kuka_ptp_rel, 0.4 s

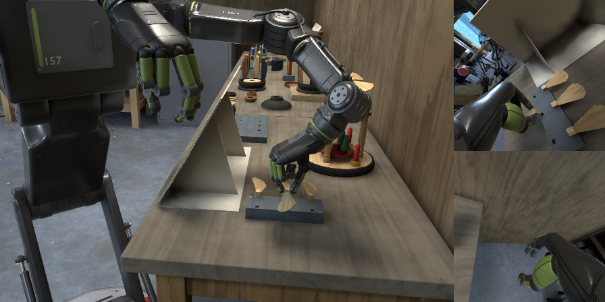R joints 101 21 -84 97 -112 81 -115, 523 5 320, 0 1 -100, 97 23 1, 45, tips 15 17 124, 24 77 126, 6 77 125, -10 40 66, -22 40 59. L joints 84 49 -107 68 128 -86 -121, 449 313 81, 0 0 -100, 67 74 0, 1, tips 15 -34 124, 16 -57 126, 7 -44 66, -10 -41 59, -21 -41 53. Torso joints 454. Base. Camera 1004 -238 464, -76 54 -36, 58 82 1

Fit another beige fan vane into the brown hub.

R: PTP_REL {A1 0.01, A2 0.03, A3 0.01, A4 0.05, A5 0.00, A6 0.01, A7 0.02}
R: GRIP(44.8)
L: PTP_REL {A1 0.52, A2 0.57, A3 0.23, A4 0.78, A5 0.06, A6 -0.17, A7 0.89}
L: GRIP(0.0)
